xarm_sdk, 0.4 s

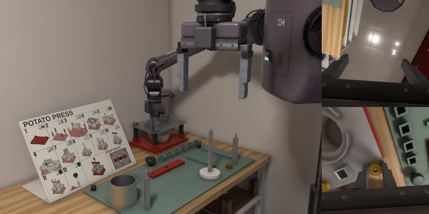R 422 -582 120, 1 0 -100, -42 91 0, 25. L 377 277 483, 0 0 -100, -78 62 0, 110. Base. Camera 530 888 615, -9 -96 -26, -100 10 -1
right.set_servo_cartesian([421.9, -582.1, 120.1, 179.9, 0.4, -155.0])
right.set_gripper_position(195)
left.set_servo_cartesian([377.0, 277.4, 483.0, -179.9, 0.1, -128.5])
left.set_gripper_position(850)
base.move(0.0, 0.0, 0.0)

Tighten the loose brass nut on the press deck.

right.set_servo_cartesian([421.6, -581.6, 118.8, 179.7, 0.0, -203.6])
right.set_gripper_position(149)
left.set_servo_cartesian([377.0, 277.2, 482.7, -179.9, 0.0, -128.5])
